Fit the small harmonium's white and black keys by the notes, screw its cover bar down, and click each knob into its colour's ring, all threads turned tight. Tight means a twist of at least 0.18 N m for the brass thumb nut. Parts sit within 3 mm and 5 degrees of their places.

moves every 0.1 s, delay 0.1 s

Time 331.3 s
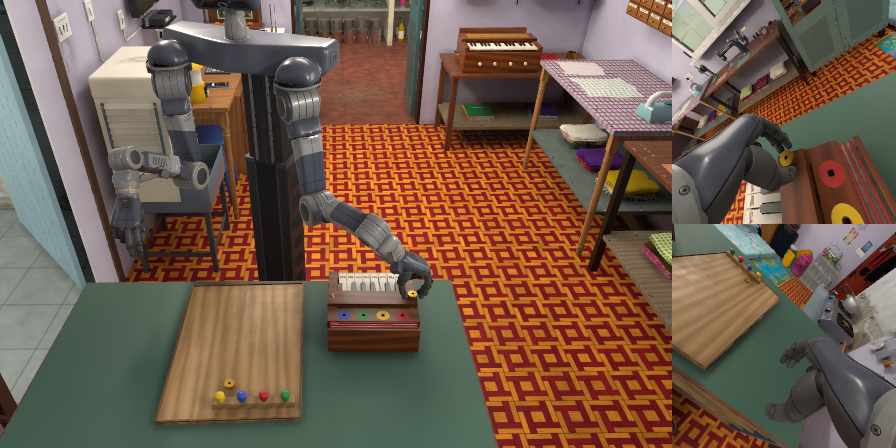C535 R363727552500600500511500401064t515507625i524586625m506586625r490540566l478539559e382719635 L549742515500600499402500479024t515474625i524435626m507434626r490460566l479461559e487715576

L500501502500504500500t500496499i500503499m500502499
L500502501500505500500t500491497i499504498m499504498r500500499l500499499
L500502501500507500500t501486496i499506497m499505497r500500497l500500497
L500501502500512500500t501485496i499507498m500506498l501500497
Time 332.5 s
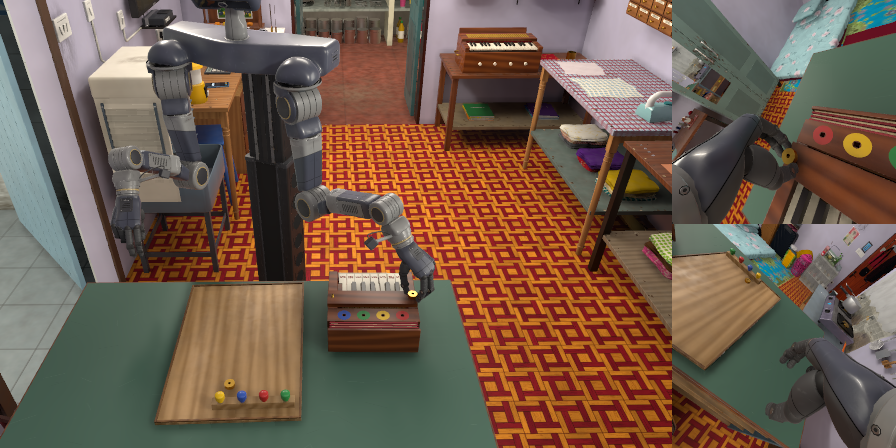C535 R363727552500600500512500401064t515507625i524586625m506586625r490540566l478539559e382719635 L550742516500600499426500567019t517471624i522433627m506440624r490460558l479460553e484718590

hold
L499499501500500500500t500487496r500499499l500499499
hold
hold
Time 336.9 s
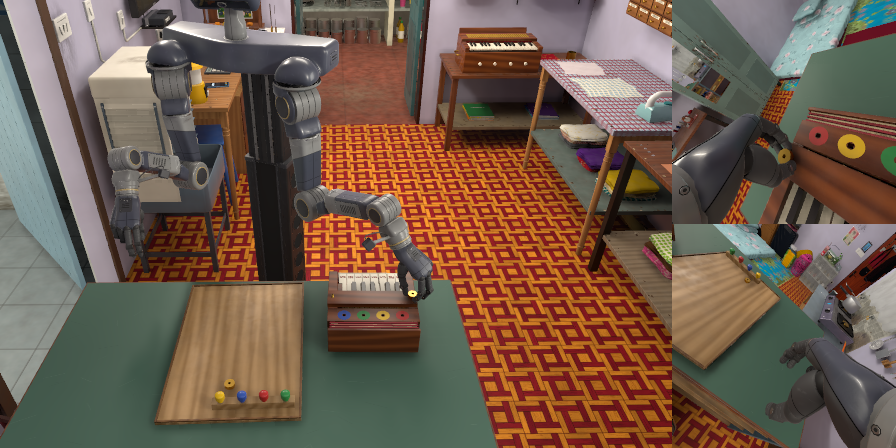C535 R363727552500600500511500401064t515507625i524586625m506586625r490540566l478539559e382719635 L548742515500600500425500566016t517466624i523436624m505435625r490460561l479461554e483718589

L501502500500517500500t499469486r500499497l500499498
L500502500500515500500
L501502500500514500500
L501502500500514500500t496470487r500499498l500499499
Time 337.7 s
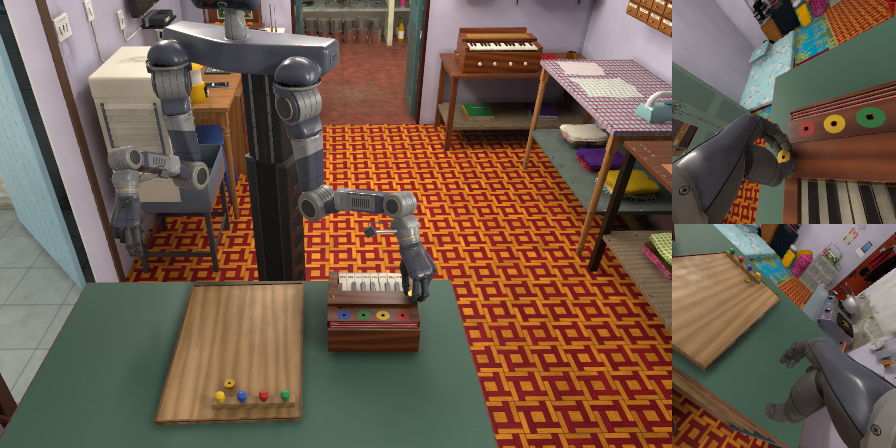C535 R363727552500600500511500401064t515507625i524586625m506586625r490540566l478539559e382719635 L548742516499600500461500592014t521465624i523437624m504435625r490458556l478458551e487718588

L501503499500514500500
L500503499500513500500
L500503499499508500500t490471486i499509497
hold
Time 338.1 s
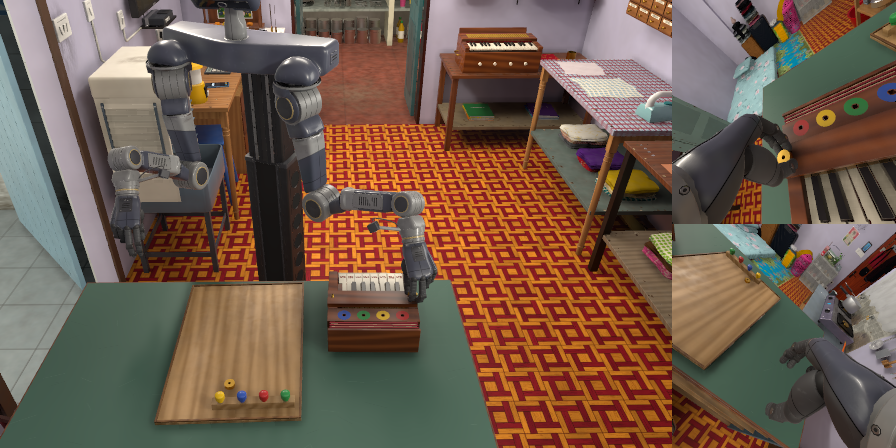C535 R363727552500600500511500401064t515507625i524586625m506586625r490540566l478539559e382719635 L548742516499600500478500598014t520466624i523439624m504435625r489457556l478458551e490717587

L502503500500501499500i500505498
hold
Lt494478491i500502499m501513495
L504502500t497492498i499500500m501505499
L504500500t500501500i499499500m500499500
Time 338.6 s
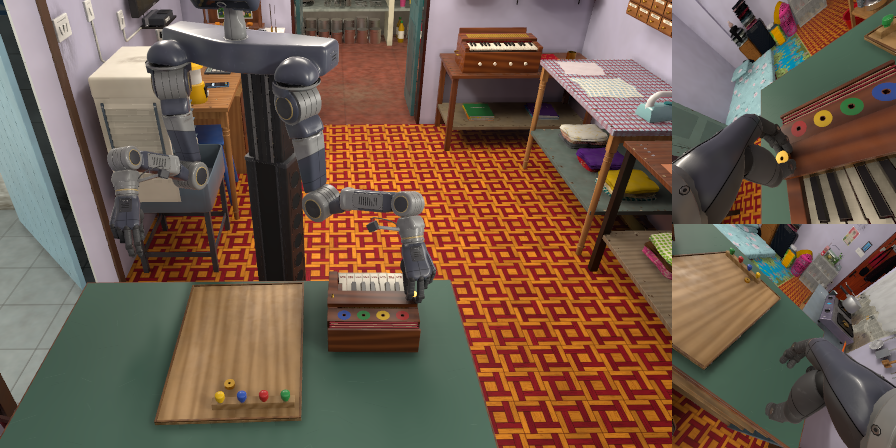C535 R363727552500600500511500401064t515507625i524586625m506586625r490540566l478539559e382719635 L548742515500600500479500598012t518465624i523442623m505435625r489457556l478458551e490717587

L504500500t500502500i500498500m499498500
L505499502t499502499i500497500m499496499
L505499503500497500500t498502499i500496500m500495500
L505498503500493500500t496506500i500491502m501497501r500502504l501502504
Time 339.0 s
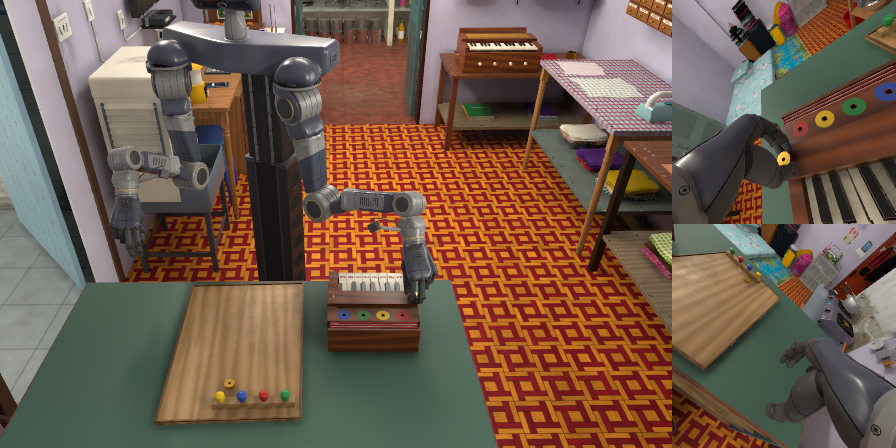C535 R363727551500600500511500401064t515507625i524586625m506586625r490540566l478539559e382719635 L548742515500600500480500598019t520470625i523439623m504432625r489457556l478458551e490717586

L502498502500485500500t495506500i501490502m501500501l500501503
L500499502500476500500t496506500i501492502m501501500r500502507l501502506
L499500501500468500500t498502500i500499501m501501500r500500504l500500503
L499499501500463499500t500499500i500502500r500500504l500500503
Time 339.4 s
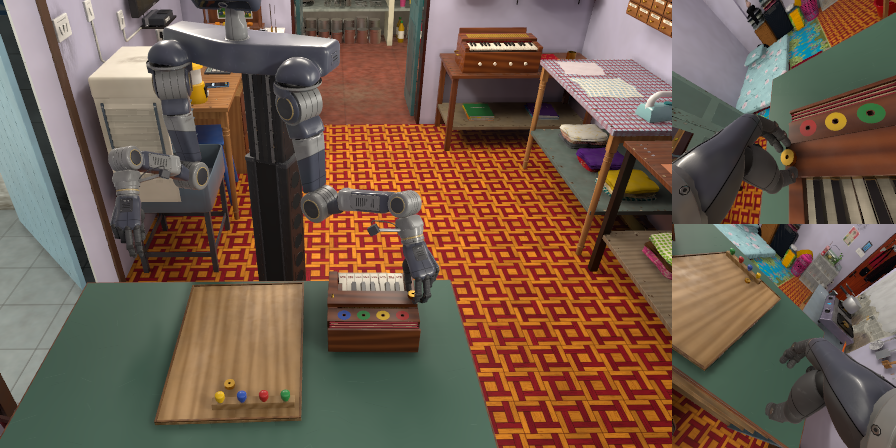C535 R363727551500600500511500401064t515507625i524586625m506586625r490540566l478539559e382719635 L550742516499600500458500591033t515477624i524428625m505430625r490459560l478460555e487717588

L499499501500462499500i500503500l500500502
L499500500500464500500r500500502
L500499500500477500500
L501499501r500501501l501500501
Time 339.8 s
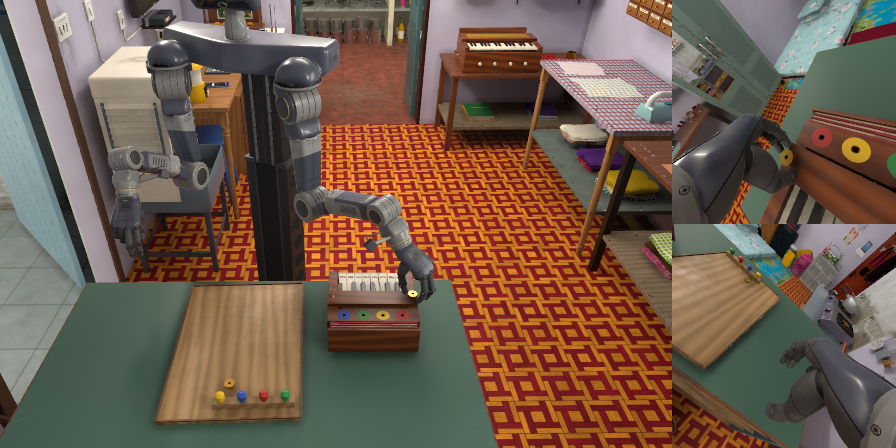C535 R363727551500600500511500401064t515507625i524586625m506586625r490540566l478539559e382719635 L549742515499600500417500556031t515476624i524430625m506430626r490459564l478460558e483718588

hold
L500500502500500500500r500501501
hold
L499499501
Ll500501500
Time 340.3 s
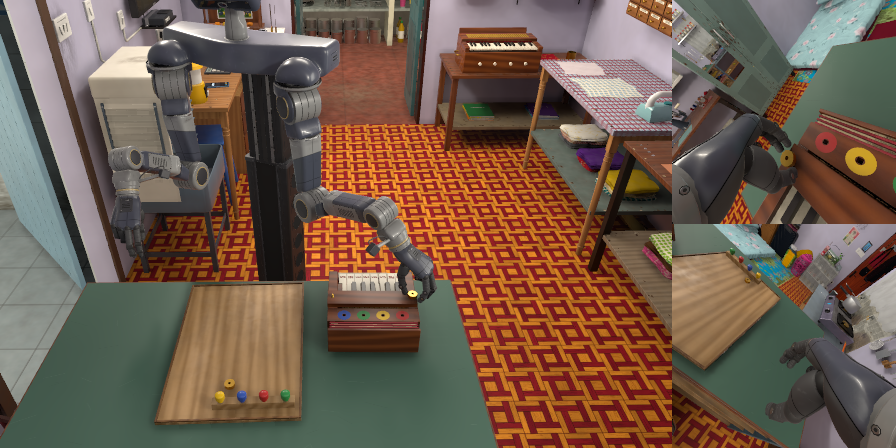C535 R363727551500600500511500401064t515507625i524586625m506586625r490540566l478539559e382719635 L550742515500600500413500549031t515476624i524431625m506430626r490460566l479460559e483718588

L498499501
L497500502
hold
hold
Lt500501500
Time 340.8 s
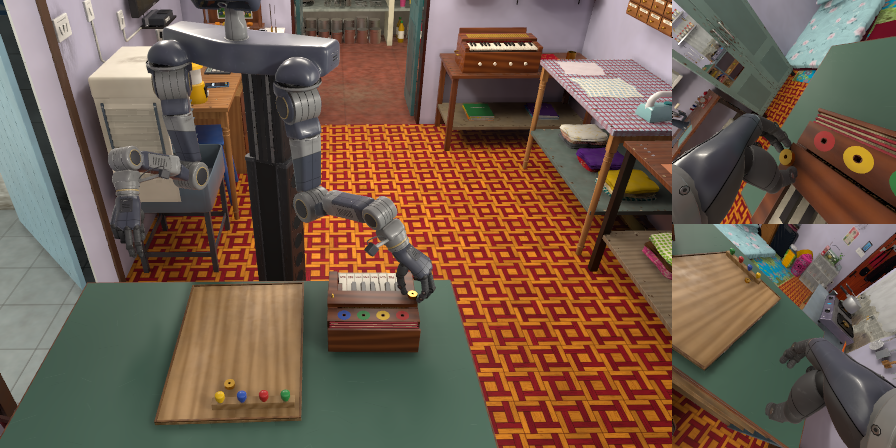C535 R363727551500600500511500401064t515507625i524586625m506586625r490540566l478539559e382719635 L549742516500600500413500550030t515475624i524431625m506430626r490460566l478461559e483718588

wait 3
L499499501t500502501
hold
hold
Lt501501500
hold
hold
Lt500494500i500505500m500505500
hold
Lt500494500i500501500m500506500
L499500501t500495500m500506500
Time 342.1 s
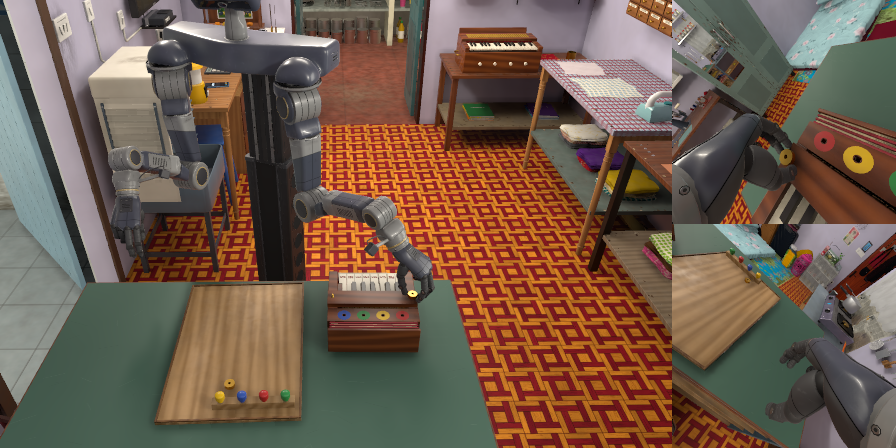C535 R363727551500600500511500401064t515507625i524586625m506586625r490540566l478539559e382719635 L549742515500600499413500549024t515472625i524432626m506434626r490460566l478461559e483718588

Lt500495499i500505499m500503499
Lt501491497i499507498m500504497r500499498l501499499
L499500501500504500500t501489497i499508499m500507497l501499498
L500500501500511500500t501489497i499506499m500508497r500500497
L500499501499517500500t500488497r500500497l500500498
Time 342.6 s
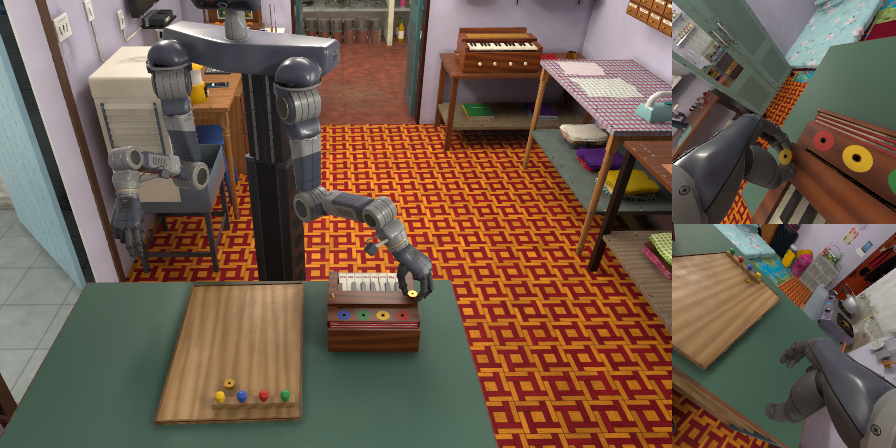C535 R363727551500600500511500401064t515507625i524586625m506586625r490540566l478539559e382719635 L549742515500600500414500552019t515470624i524435625m506435625r490459564l479460558e483718588

L499499501499519500500t500486496i499506498m500508497r500500497l500500498
L499500501500517500500t499485496i499507498l500500498
L499500501500515500500t498484495m500508497r500499498l500499498
L499499501500514500500i499508498m500508497r500499498l500499498
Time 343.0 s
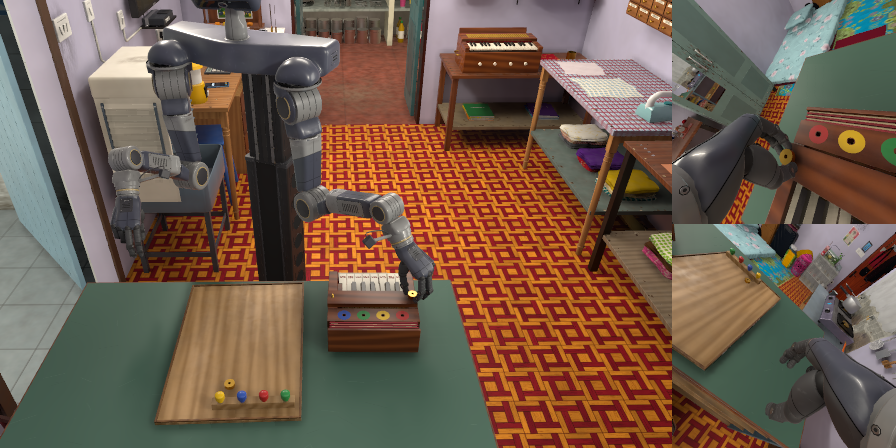C535 R363727551500600500511500401064t515507625i524586625m506586625r490540566l478539559e382719635 L549742516500600500430500571018t518470624i523436625m506437625r490460561l479460556e483718589

L499499501500514500500t497483494m500509496
L499499501500513500500t496482494i499509497
L499499501499513500500t496481493i499509497m500510496
L499499501499514500500t495480493i499510497r500499499
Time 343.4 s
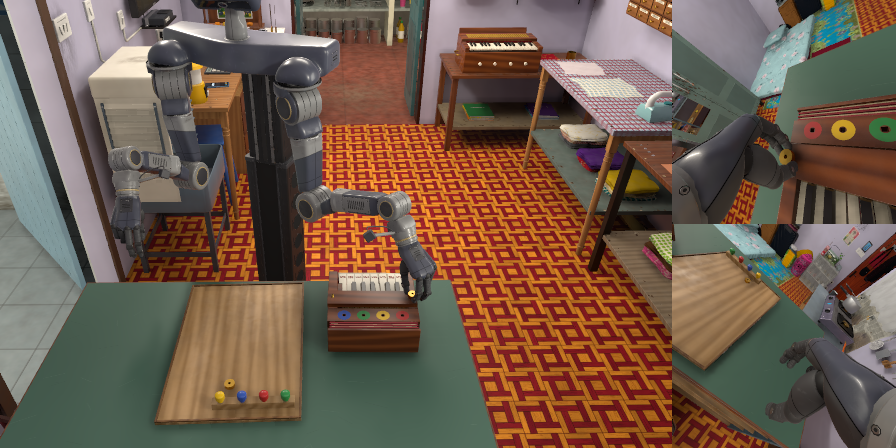C535 R363727551500600500511500401064t515507625i524586625m506586625r490540566l478539559e382719635 L549742516500600500446500584017t519469624i523436625m506437625r490459559l478459554e485718589

L499499501500514500500t495479492m500511496e509498500
L499499501500514500500
L499499501500513500500t494477491i499511496m500512495r500500499l500500499
L499499501500510500500
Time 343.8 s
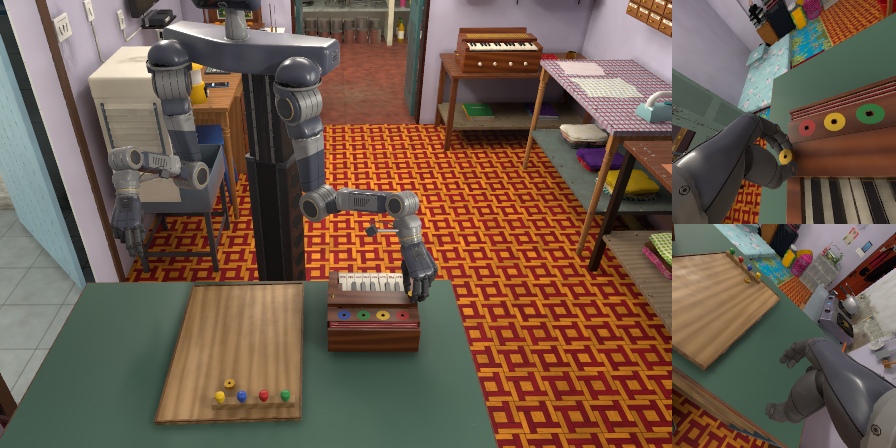C535 R363727551500600500511500401064t515507625i524586625m506586625r490540566l478539559e382719635 L549742516500600500464500593016t520468624i524437625m505437625r490458559l478459554e488717588

Lt493476490i498512496m501513494
L499499501500502501500t494474489
hold
Lt494472489i498512496m500515494r500499499l501499499
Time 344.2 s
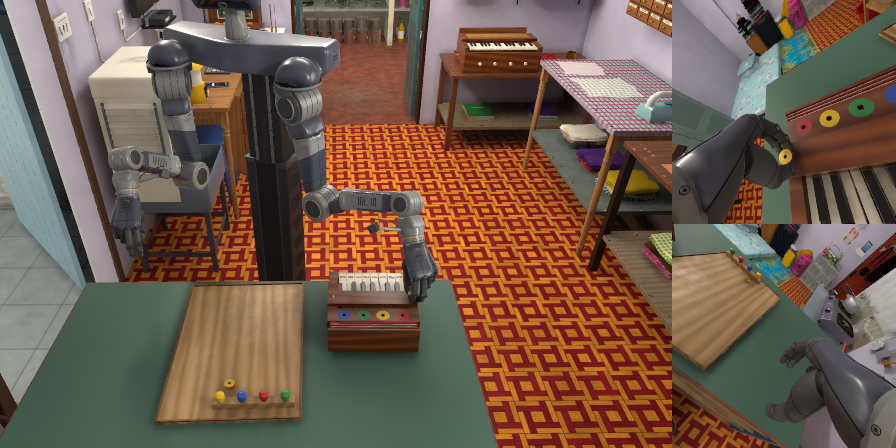C535 R363727551500600500511500401064t515507625i524586625m506586625r490540566l478539559e382719635 L549742516499600500473500596016t518468624i524437625m506437625r490458558l478459553e489717587

Lt496486495i499506498m500508497l500500499
L499498501t500500499i499500500m500501500r500501500l500500501
Lt500501500i500498500m500499500r500501501l500501501
L499498501t500502500i500497500m500497500
Lt499503500i500496500m500496500
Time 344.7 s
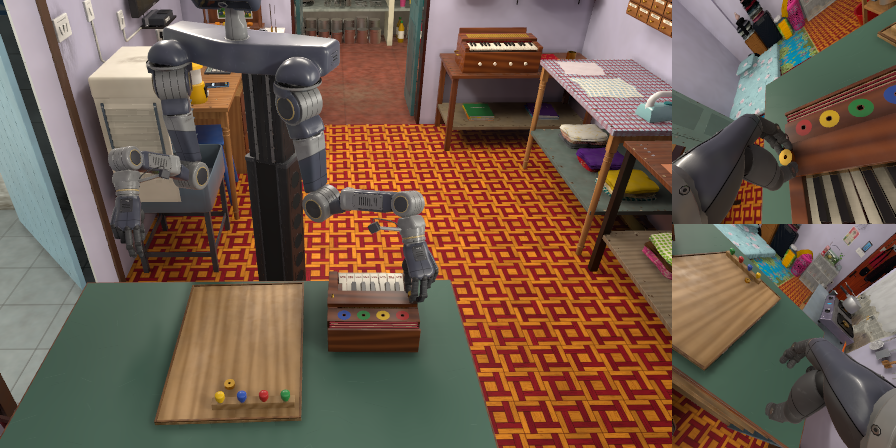C535 R363727551500600500511500401064t515507625i524586625m506586625r490540566l478539559e382719635 L549742516499600500473500596020t519471624i524436625m506436626r490458558l478459553e489717587

L500497502t499507500i500493500m500493500r500500502l500500501
L500495502t498507500r500502503l501501504
L500491501t497505500r500502503
L500487501r500502503l501501504
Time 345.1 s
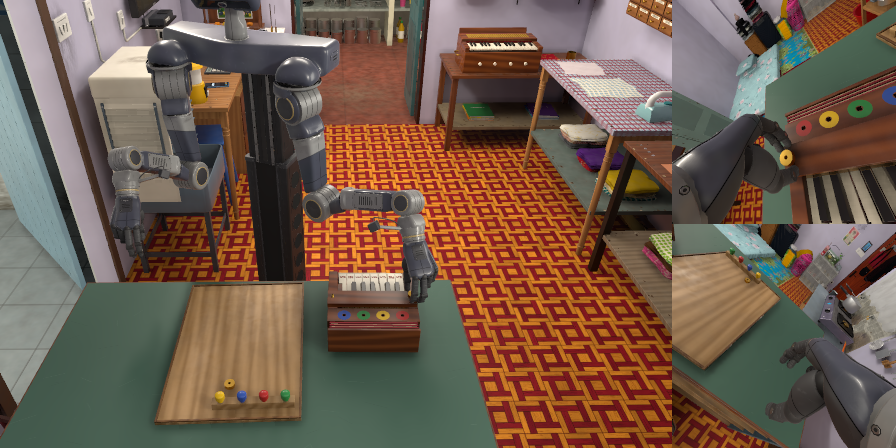C535 R363727551500600500511500401064t515507625i524586625m506586625r490540566l478539559e382719635 L549741516499600500474500596033t518477624i524429625m506429626r490459560l478460555e490717587

L500482501r500500502l500500502
L500482501r500500502l500500502
L499486501r500500502
L499491502r500500502
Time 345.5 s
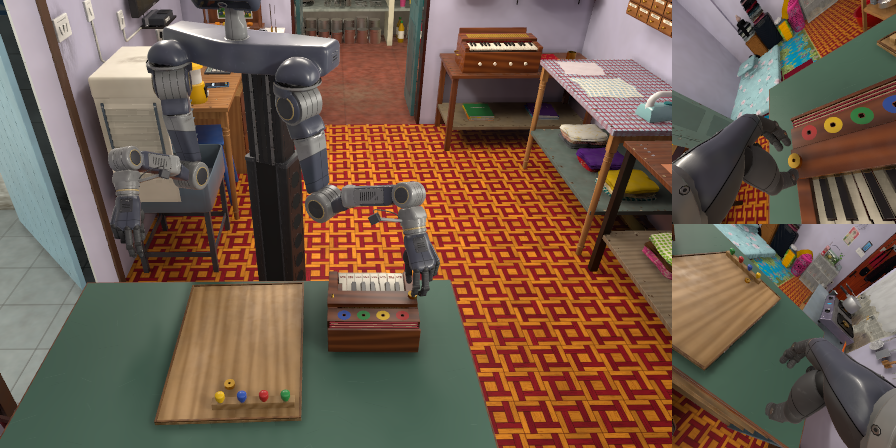C535 R363727551500600500511500401064t515507625i524586625m506586625r490540566l478539559e382719635 L549735516499600500473500596036t516479624i524428625m506428626r490461563l478461558e492716585

hold
Lr500499501
hold
hold
B501497500
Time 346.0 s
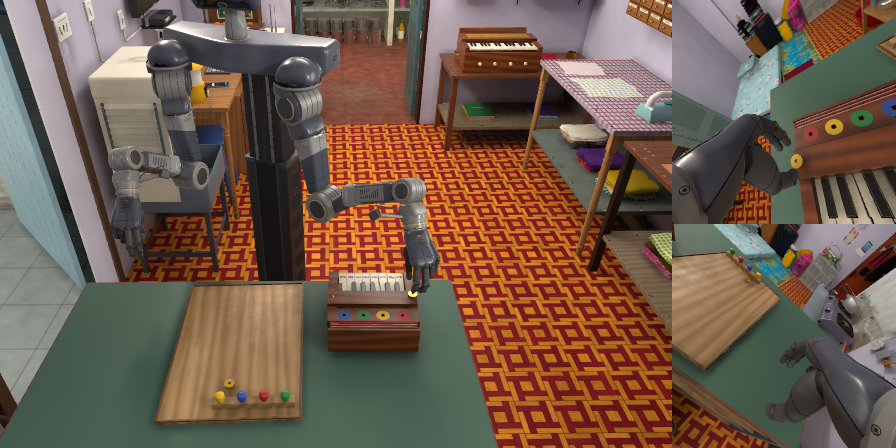C535 R363727551500600500511500401064t515507625i524586625m506586625r490540566l478539559e382719635 L549733516499600500473500596036t515479624i524428625m506428626r490460565l479461559e492716585

B506487499
B512474498
B517461498
B521452497
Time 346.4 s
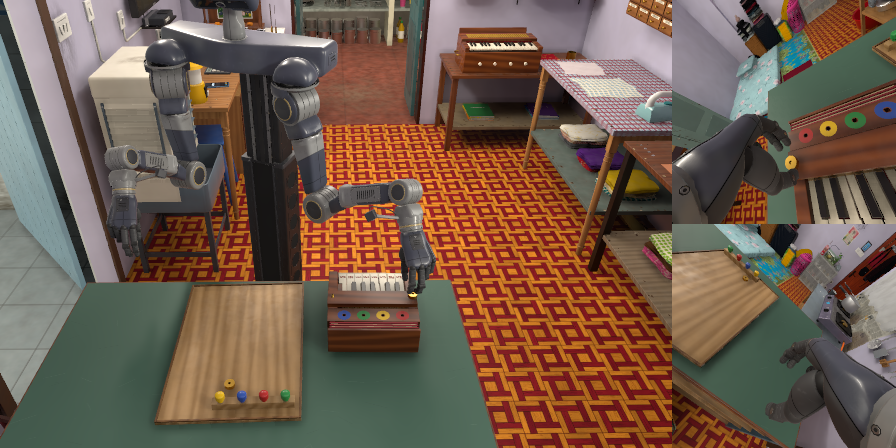C535 R359727552499600500511500401064t515507625i524586625m506586625r490540566l478539559e376719635 L544733515498600500474500596036t515479624i524428625m506428626r490460566l479461559e486716584

B523447496
B523447496
B522451497
B519458498
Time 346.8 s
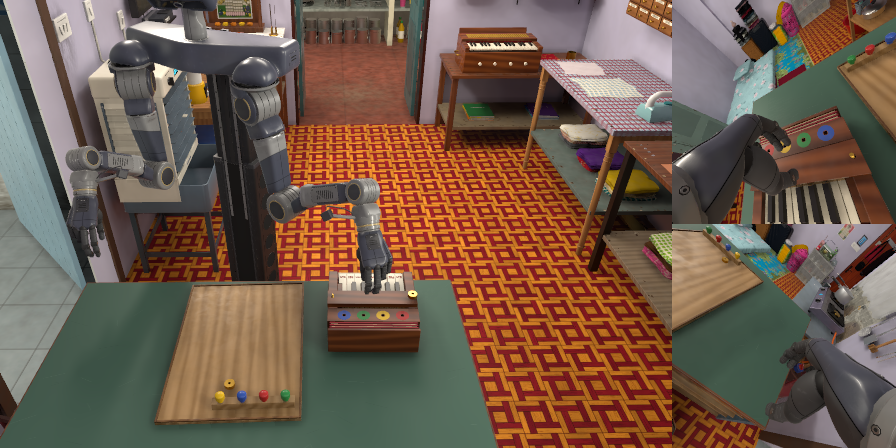C535 R327728553501600500510500400064t515507625i524586625m506586625r490540566l478539559e346719636 L513732514500600500475500597036t515479624i524428625m506428626r490460566l479461559e455716584

B514468498
B508481499
hold
hold
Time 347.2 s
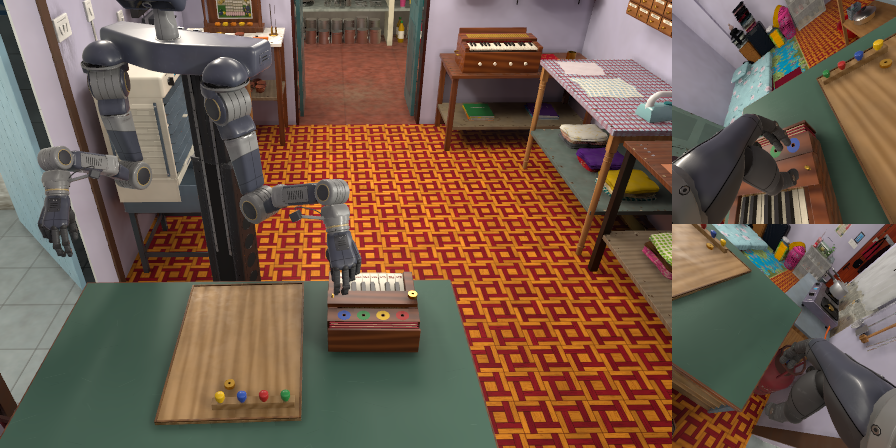C535 R314728553501600500510500400064t515507625i524586625m506586625r490540566l478539559e336719637 L499732514500600500475500597036t515479624i524428625m506428626r490460566l479461559e445716584

hold
hold
hold
hold
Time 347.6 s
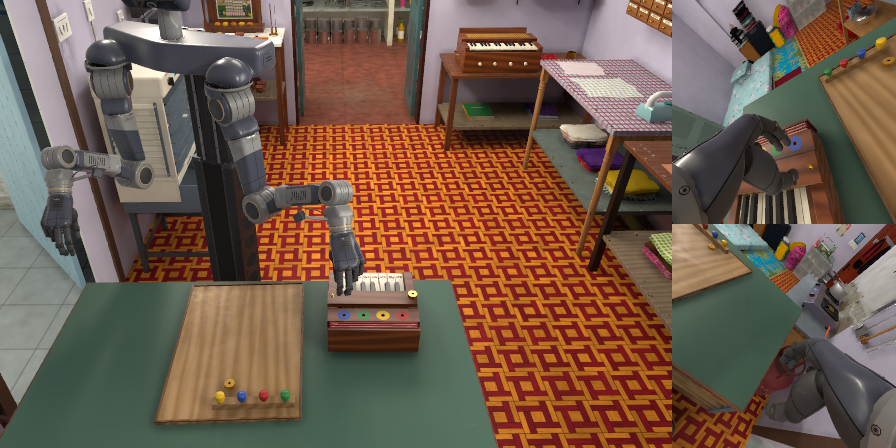C535 R317727553500600500510500400064t515507625i524586625m506586625r490540566l478539559e336719636 L502733514499600500475500597036t515479624i524428625m506428626r490460566l479461559e445716584

hold
hold
hold
hold
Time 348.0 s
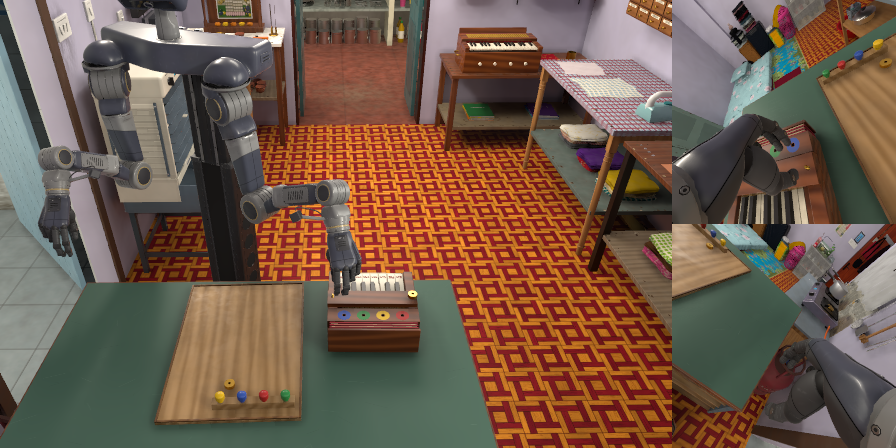C535 R315728553500600500510500400064t515507625i524586625m506586625r490540566l478539559e336719636 L500732514499600500475500597036t515479624i524428625m506428626r490460566l479461559e445716584

L494499496500499500500t500498500i499500500m501502499
L486499490500497500500t500490498i499504499m500505498r500500499l500500499
L477499483500495500500t500495499i499501500m500503499r499500500l501500500
L470499477500494499500t500502501i500499501m500499501r500500501l500500501
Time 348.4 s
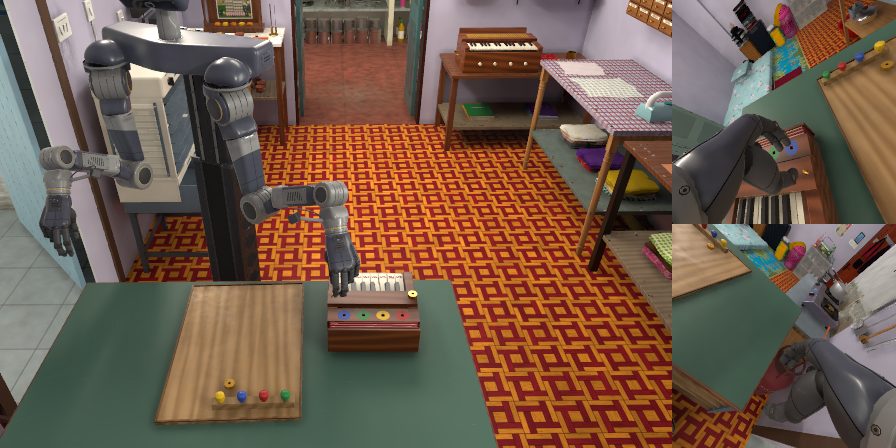C535 R315727553500600500510500400064t515507625i524586625m506586625r490540566l478539559e336719636 L498733512499600500473500596031t515476624i524429625m506430625r490460565l479461559e444716584

L465499473500492499500r500500501
L462500470500491500500
L461501469500491500500
L461503469500492500500
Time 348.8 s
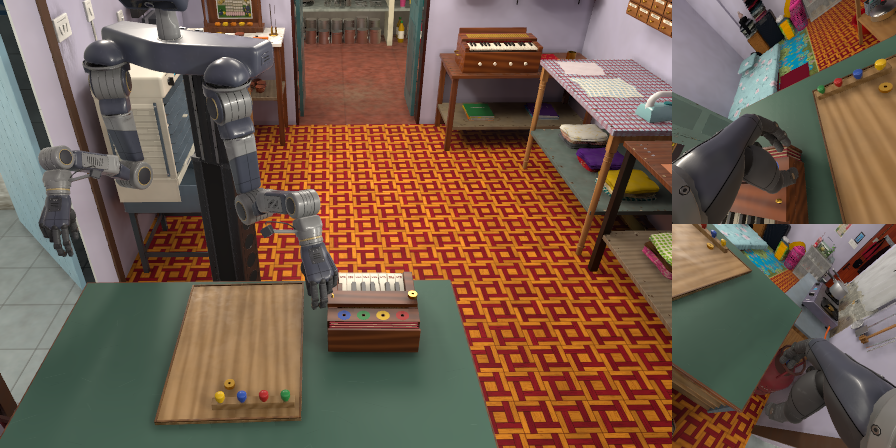C535 R315727553500600500510500400064t515507625i524586625m506586625r490540566l478539559e336719636 L483733500499600500462499593034t515477625i523428626m506429625r490460566l478461560e439717583

L461506469500492500500
L462509469499491500500
L462512470499491499500
L462515471500492499500
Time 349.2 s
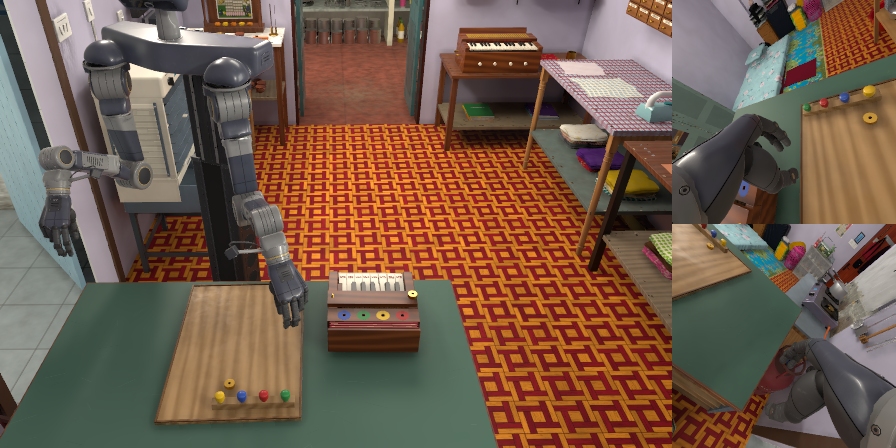C535 R315727553500600500510500400064t515507625i524586625m506586625r490540566l478539559e336719636 L466736486499600500451499587034t515478625i523428626m506429626r490460566l478461560e437716579

L464518472500492500500
L465520472499492500500
L467521474499492500500
L469520476500493500500
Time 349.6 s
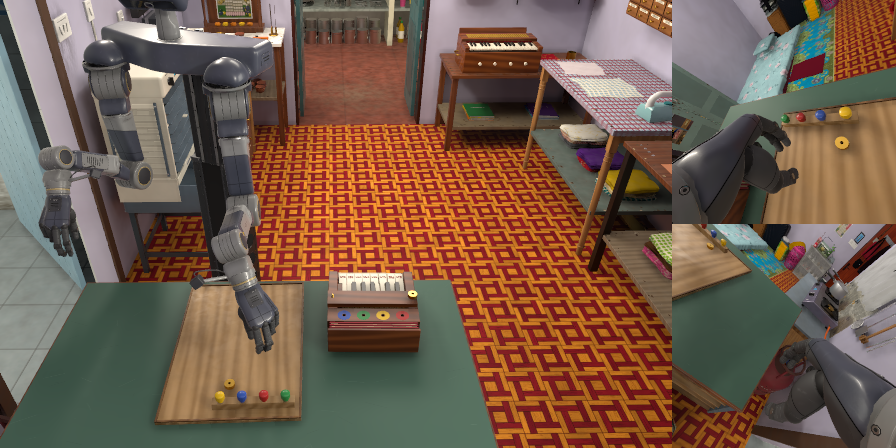C535 R315727553500600500510500400064t515507625i524586625m506586625r490540566l478539559e336719636 L449744473500600500440500580034t515478625i523428626m506429626r490460566l478461560e434713571

L476516481500495500500
L482512487499496500500
L488508492499497500500
L493504495
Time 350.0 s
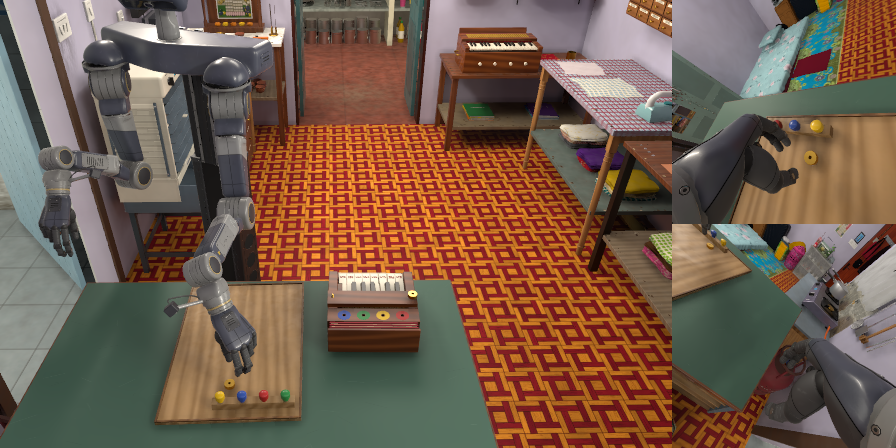C535 R315727553500600500510500400064t515507625i524586625m506586625r490540566l478539559e336719636 L438752465500600500434500575034t515478625i523428626m506429626r490460566l478461560e430710563

L496502498
L498500499500499500500
L498500500
hold
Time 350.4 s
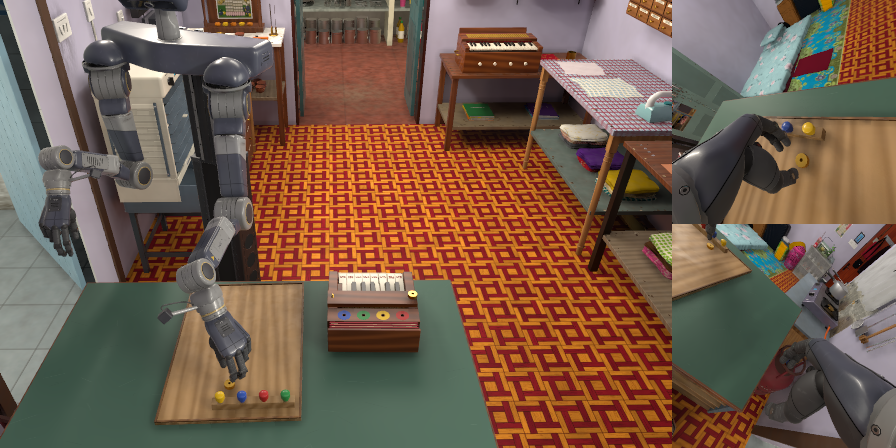C535 R315727553500600500510500400064t515507625i524586625m506586625r490540566l478539559e336719637 L436753463500600500432500574034t515478625i523428626m506429626r490460566l478461560e429708561

hold
L500499501
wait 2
L500503501
L499508500
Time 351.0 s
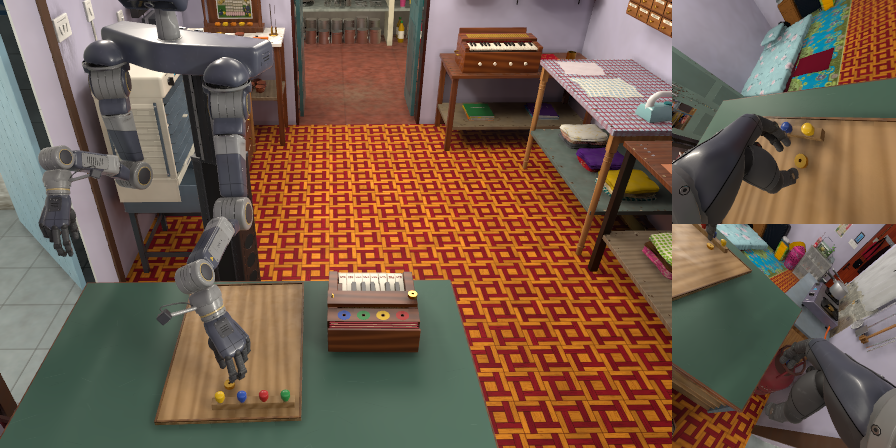C535 R315727553500600500510500400064t515507625i524586625m506586625r490540566l478539559e336719636 L435754462500600500432500574034t515478625i523428626m506429626r490460566l478461560e429708561

L499510500
L500509500
L500509501
L500509501
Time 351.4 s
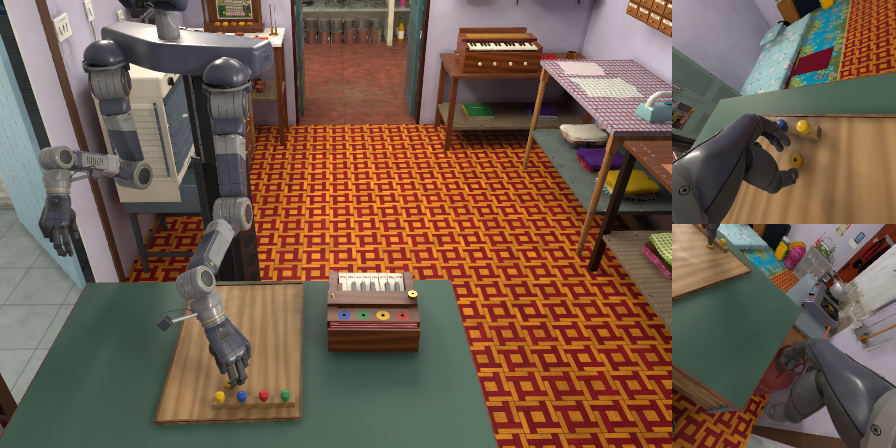C535 R315727553500600500510500400064t515507625i524586625m506586625r490540566l478539559e336719636 L435758462500600500432500574034t515478625i523428626m506429626r490460566l478461560e429708560

L499510502
L499509501
L500508502
L500505501
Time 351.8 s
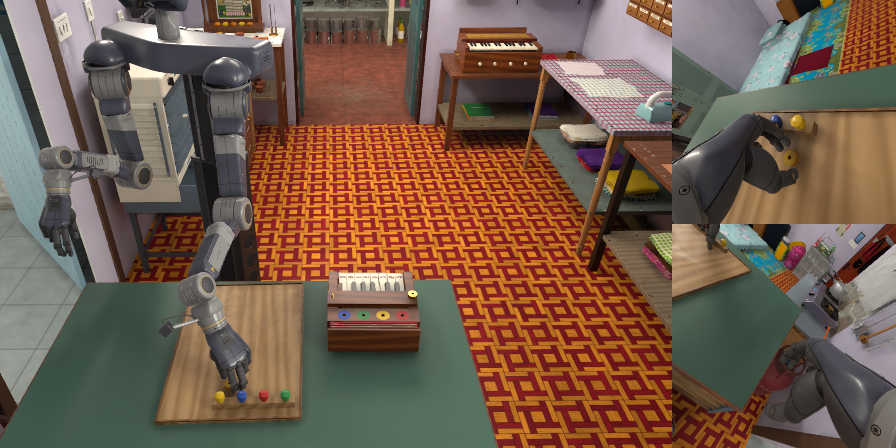C535 R315727553500600500510500400064t515507625i524586625m506586625r490540566l478539559e336719636 L435763462500600500432500574034t515478625i523428626m506429626r490460566l478461560e429708560

L500503502
L500500501
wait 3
Lt500494500i500505500m500505500
Lt500493500i500506500
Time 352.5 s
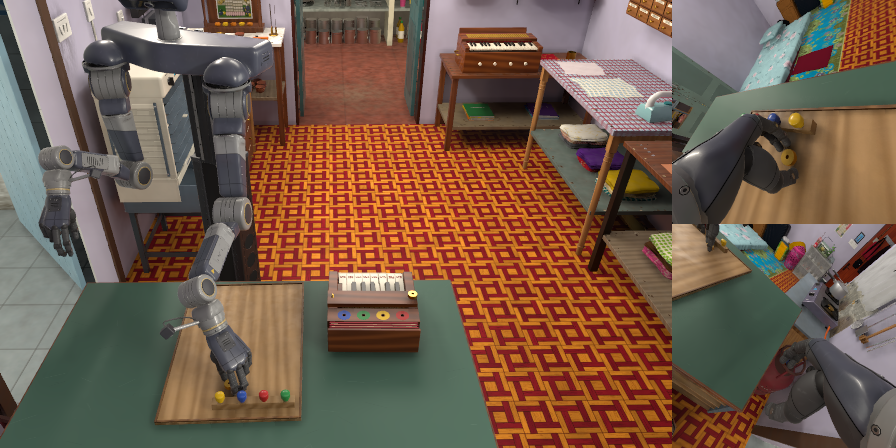C535 R315727553500600500510500400064t515507625i524586625m506586625r490540566l478539559e336719636 L435764462500600500432500574034t515477625i523428626m506429626r490460566l478461560e429708560

Lt500493500i500506500m500506500
Lt500494500i500506500m500506500
Lt500499500i500504500m500506500
Li500501499m500506499
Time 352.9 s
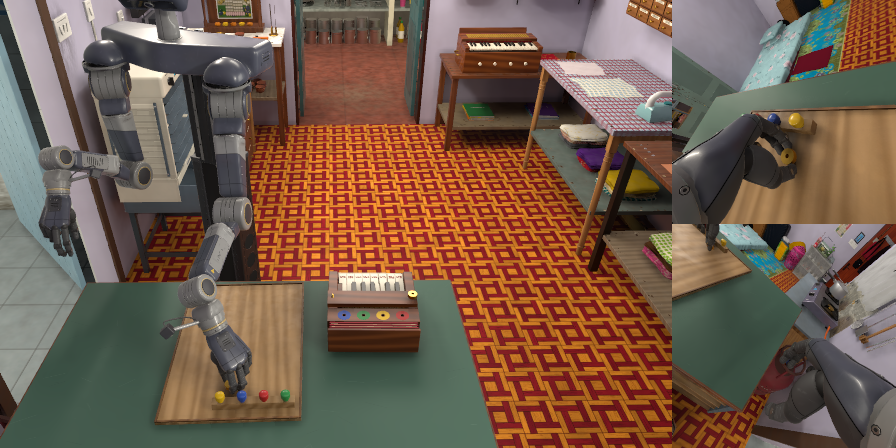C535 R315727553500600500510500400064t515507625i524586625m506586625r490540566l478539559e336719636 L435764462500600500432500574021t515471625i524435626m506436626r490460566l478461560e429708560

Lt500493498i500504499m500502499l501500499
Lt501486496i499505498m500502498r500500497l501500498
Ll501500497
L500498501i499506499m500504498r500500497
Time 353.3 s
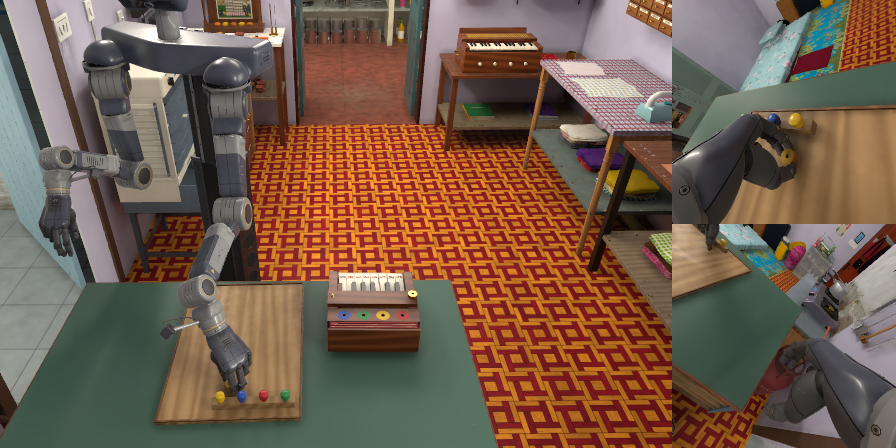C535 R315727553500600500510500400064t515507625i524586625m506586625r490540566l478539559e336719636 L435764462500600500432500574019t515470625i524435626m506437625r490460564l479461558e429708560

L500495501r500500497l501500497e504499499
L500489501i499507498r500500497
L500482502
L504473505500498500500i499507498m500505498r500500497l500500498
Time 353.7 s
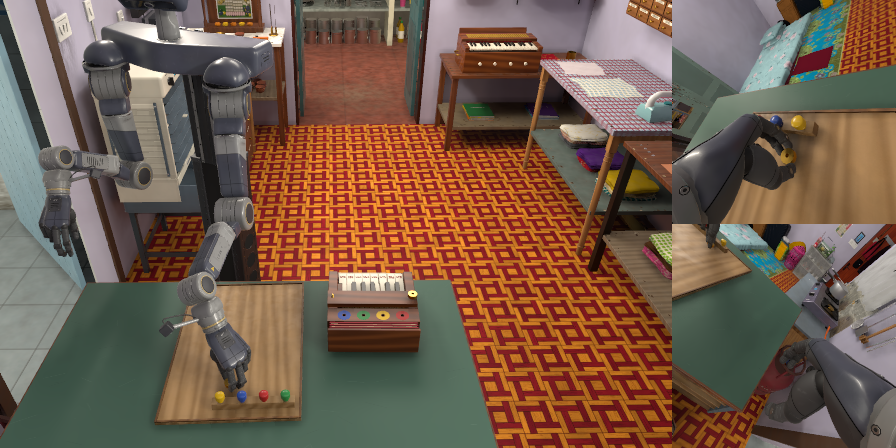C535 R315727553500600500510500400064t515507625i524586625m506586625r490540566l478539559e336719636 L435761462500600500432500574019t515470624i524435626m506437625r490460561l480461555e430708560

L510467510500495500500l500500498
L518466518500490500500r500499497l500500498
L526468525500485500500t502487497i498508498m499506498l500499498
L531471529500483500500t502486496i498509497
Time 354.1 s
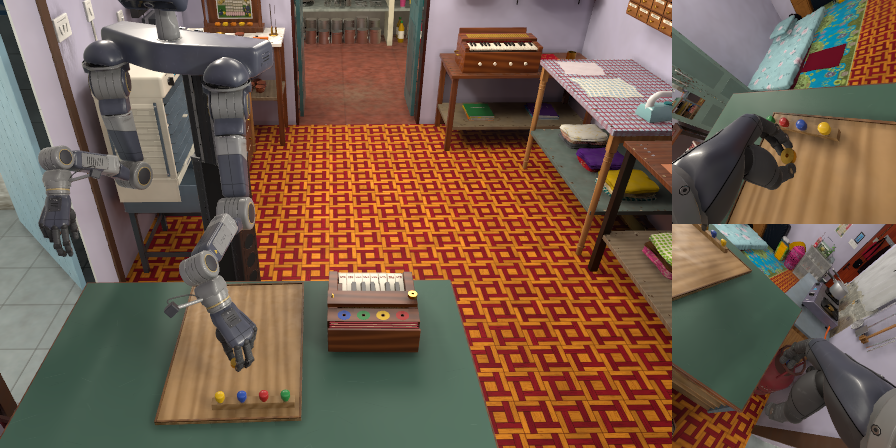C535 R315727553500600500510500400064t515507625i524586625m506586625r490540566l478539559e336719636 L441748467500600500425500566018t515470624i524435626m506437625r491460558l479461553e430709562

L532473530500483500500r499499499
L532476531500482500500l500499499
L532479531500482500500r499499499
L532483531501482500500
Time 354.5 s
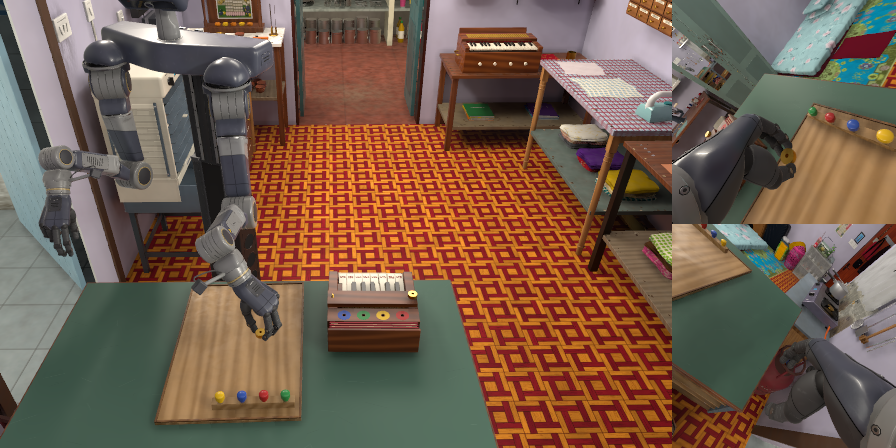C535 R315727553500600500510500400064t515507625i524586625m506586625r490540566l478539559e336719636 L456737480500600499410500543018t515470624i524435625m505438625r490459557l479459551e432711567

L532487531501482500500
L532490530500482500500r500498499l500499500
L532494530500482499500
L531497531501483499500
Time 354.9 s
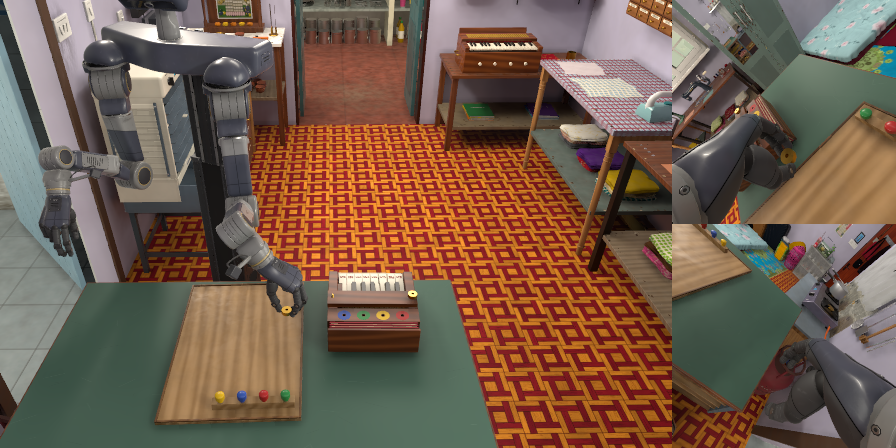C535 R315727553500600500510500400064t515507625i524586625m506586625r490540566l478539559e336719636 L470732492500600499402500518018t515470624i524435625m505438625r490457556l478458551e434713569

L531498531501483500500
L532498531500482500500
L532499530500482500500
L531500530500483500500e509499502
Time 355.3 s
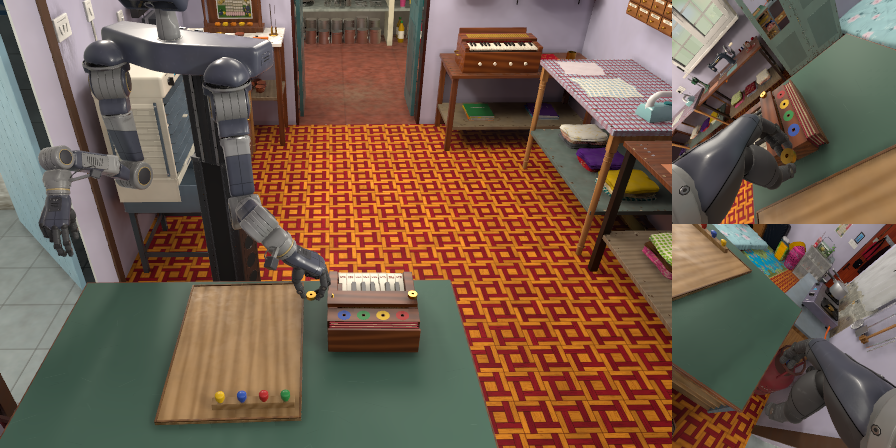C535 R315727553500600500510500400064t515507625i524586625m506586625r490540566l478539559e336719636 L485731505500600500400500491018t515470624i524435625m505438625r490457556l478458551e435713571

L529500529500484499500
L522505522500487499500
L514510514500492500500
L507513508501496500500
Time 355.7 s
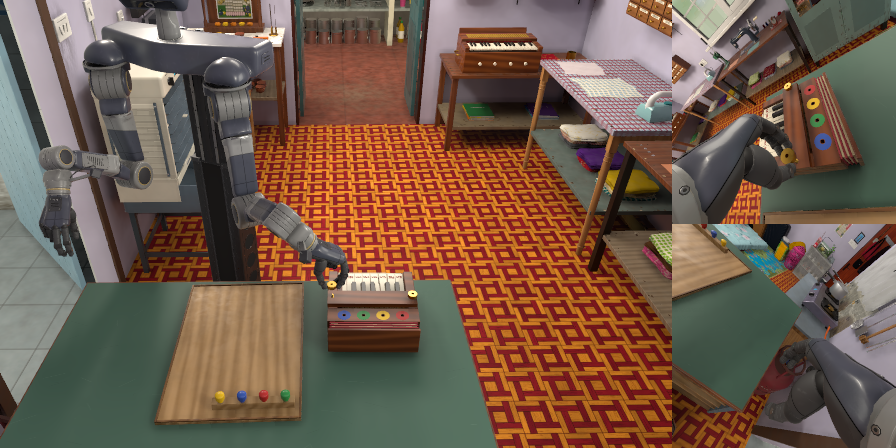C535 R315727553500600500510500400064t515507625i524586625m506586625r490540566l478539559e336719636 L497733515500600499405500469018t515470624i524435625m505438625r490457556l478458551e438713572

L501512504
L499507502
L499502501
hold
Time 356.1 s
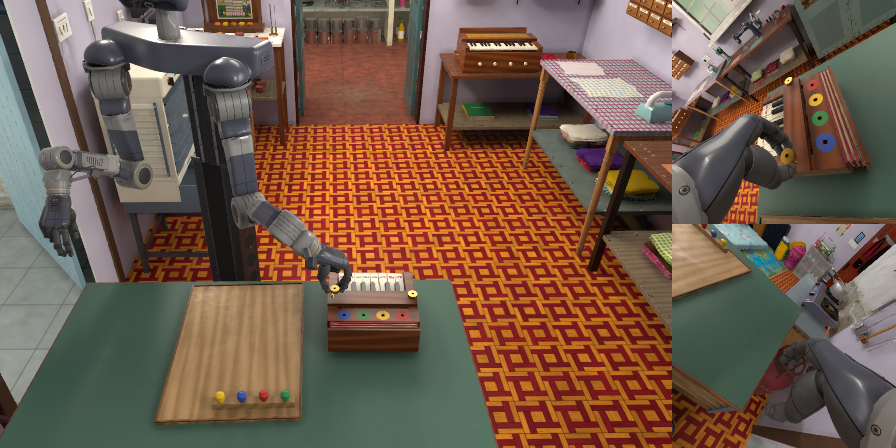C535 R315727553500600500510500400064t515507625i524586625m506586625r490540566l478539559e336719636 L498738516500600500405500467018t515470624i524435625m505438625r490457556l478458551e438714573

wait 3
L499498501
hold
hold
L500498501
hold
hold
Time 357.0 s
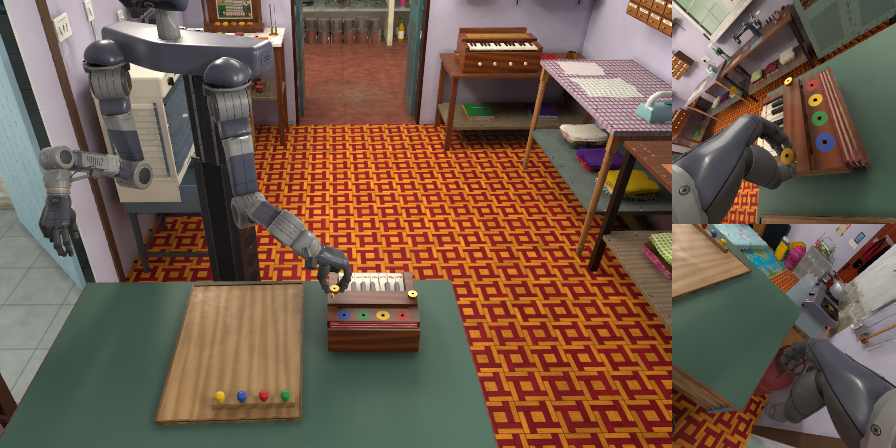C535 R315727553500600500510500400064t515507625i524586625m506586625r490540566l478539559e336719636 L498737516500600500405500467018t515470624i524435625m505438625r490457556l478458551e438714573

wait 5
L497500501
L495501501
L495502501499500499500
L497502501
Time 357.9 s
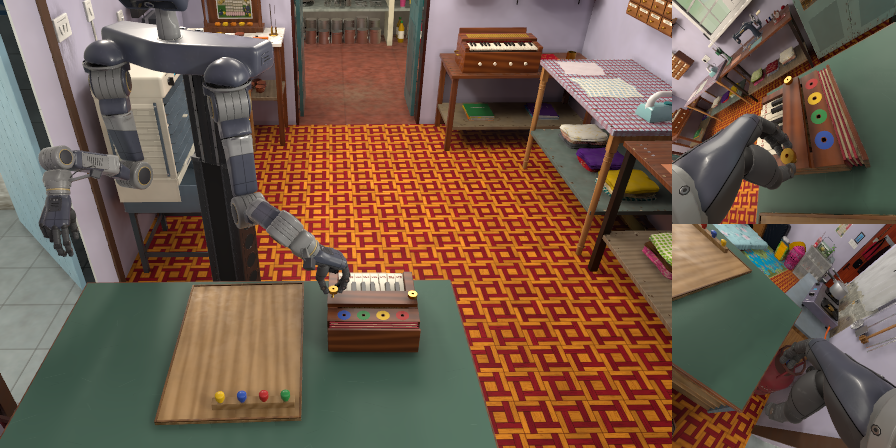C535 R315727553500600500510500400064t515507625i524586625m506586625r490540566l478539559e336719636 L496738516500600500405500467018t515470624i524435625m505438625r490457556l478458551e438714574

L498501501
L499501502
L500502503
L501502503
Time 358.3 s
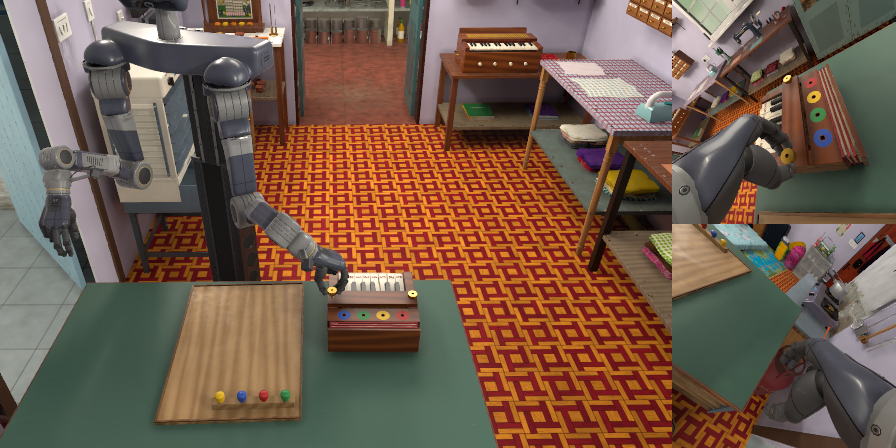C535 R315727553500600500510500400064t515507625i524586625m506586625r490540566l478539559e336719636 L496739516501600500405501468018t515470624i524435625m505438625r490457556l478458551e437714575

L500502502
L499502501
L499502501
L499503501
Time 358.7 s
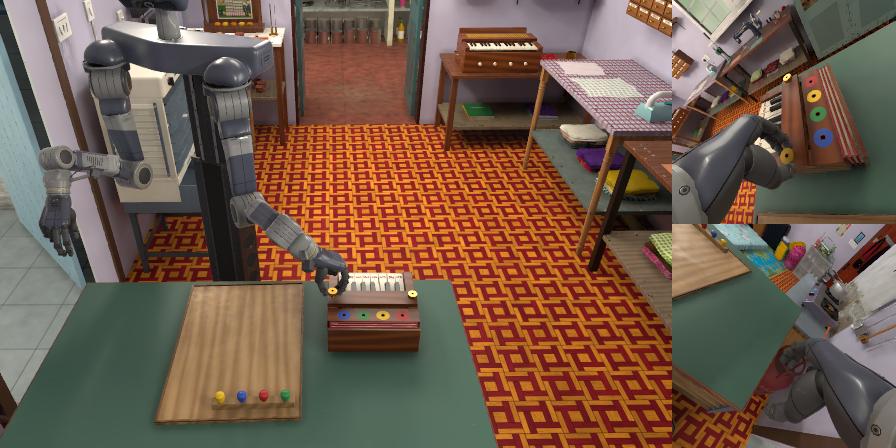C535 R315727553500600500510500400064t515507625i524586625m506586625r490540566l478539559e336719636 L496740517501600499405501467018t515469624i524435625m505438625r490457556l478458551e437715575

L499503500
hold
Lt503487496i498510497
hold
L499499500500502500500
